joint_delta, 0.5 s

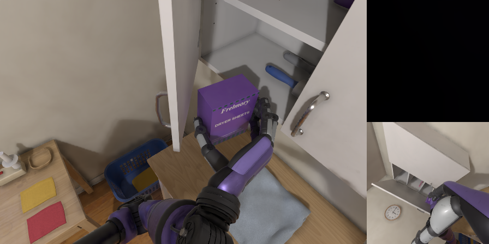R joints 64 38 -22 137 -102 51 -61, 487 -35 1613, -27 96 11, 96 28 -6, 168, tips 26 -19 216, 37 182 218, 7 183 219, -22 184 213, -49 181 180. L joints 52 13 -31 126 -37 -101 -60, 768 414 1431, 39 92 0, -92 39 0, 140, tips 30 -6 219, 37 -177 220, 7 -168 219, -22 -169 213, -48 -170 185. Torso joints 531. Camera 448 161 1919, 35 51 -79, 81 -58 -1

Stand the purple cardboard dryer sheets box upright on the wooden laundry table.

R500500500502498500502500t500500500 L379535463517454555592485t497472500i499513504m500510500r500502500
